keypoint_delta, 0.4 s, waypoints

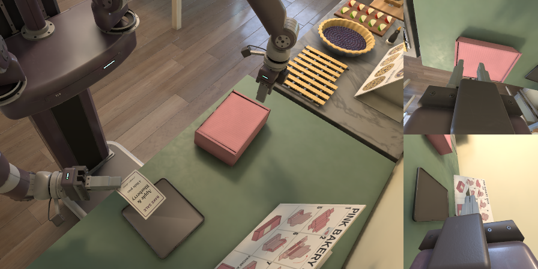R -169 723 358, 100 1 8, 1 -100 -1, 0. L 245 694 669, -1 100 0, -57 0 -82, 34. Base. Camera 876, 6 81 58, 100 -7 0

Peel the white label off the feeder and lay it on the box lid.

R580501587500496504500505504 L500500500500500501500500501 B500500500
